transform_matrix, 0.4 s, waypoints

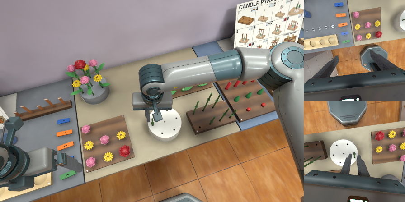R 574 20 132, -1 2 -100, 26 96 2, 22. L 442 355 244, 0 0 -100, 0 -100 0, 128. Base. Camera 298 90 793, 47 -12 -88, -29 -96 -2
right matrix: -0.964 0.264 -0.007 0.574 0.264 0.964 0.021 0.020 0.012 0.018 -1.000 0.132; gripper: 0.022
left matrix: 1.000 0.001 -0.002 0.442 0.001 -1.000 -0.002 0.355 -0.002 0.002 -1.000 0.244; gripper: 0.128
base: 0.000 0.000 0.000

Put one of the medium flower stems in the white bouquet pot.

right matrix: -0.965 0.264 0.000 0.577 0.264 0.964 0.017 -0.043 0.004 0.016 -1.000 0.177
left matrix: 1.000 0.001 0.000 0.442 0.001 -1.000 -0.001 0.354 0.000 0.001 -1.000 0.245
